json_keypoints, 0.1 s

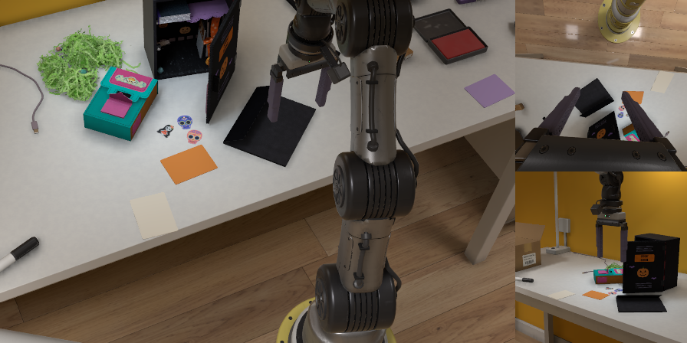R 392 -138 197, 1 0 -100, 0 100 0, 80. Camera -418 440 1238, 53 -34 -78, -45 -89 8
{"arm": {"points": [390.2, -137.4, 316.5, 391.9, -187.7, 196.7, 392.0, -87.7, 196.5]}}

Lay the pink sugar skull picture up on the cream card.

{"arm": {"points": [410.7, -106.7, 293.4, 415.5, -157.1, 173.7, 415.6, -57.1, 173.4]}}
